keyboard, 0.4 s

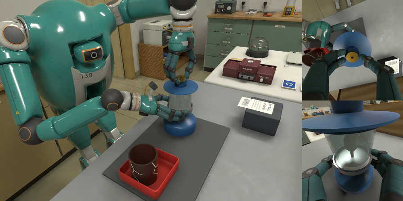R 74 398 592, 91 33 24, 25 2 -97, 82, tips 0 -52 146, 12 50 146, -12 44 146. L 84 279 596, 0 100 -1, 82 0 57, 32, tips 0 25 146, 12 -24 147, -12 -24 146. Base. Camera 500, -3 53 85, 100 5 0

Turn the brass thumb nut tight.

R> x15 L> w1 q1 x10 thumb 0 -5 0 index 0 5 0 middle 0 4 0
